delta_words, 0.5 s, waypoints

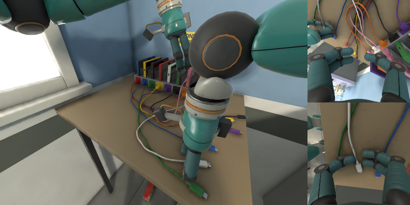R 79 253 149, 0 100 0, 32 0 95, 15, tips 0 -16 129, 12 15 130, -12 16 130. L 86 97 338, 29 94 -16, 4 15 99, 23, tips 0 21 130, 12 -19 131, -12 -19 130. Base. Head 29 32. Camera 252, 0 53 85, 100 0 0

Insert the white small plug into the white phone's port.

R left 7 down 1 near 1 ccw 3 open 1t500499501i500500500m500501500 L right 0 open 1t500500500i500500500m500500500 B500500500
